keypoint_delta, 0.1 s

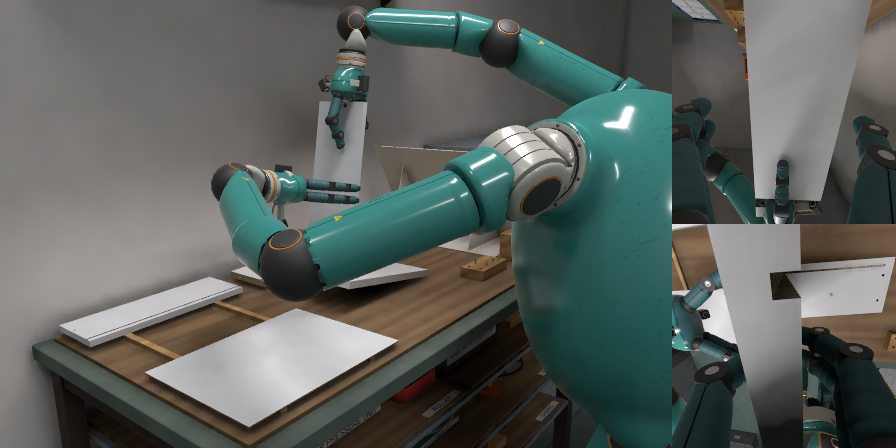R 13 133 1253, -11 98 -14, 65 18 74, 5, tips 0 -11 144, 12 12 146, -12 12 146. L -30 222 1198, 64 19 74, -76 0 65, 126, tips 0 75 145, 12 -74 146, -12 -74 146. Base. Camera 480, -1 24 97, 100 3 0

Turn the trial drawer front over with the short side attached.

R501500500502501504496499496t500530481i500474486m500474487 L500500500t500500500i500500500 B500500500
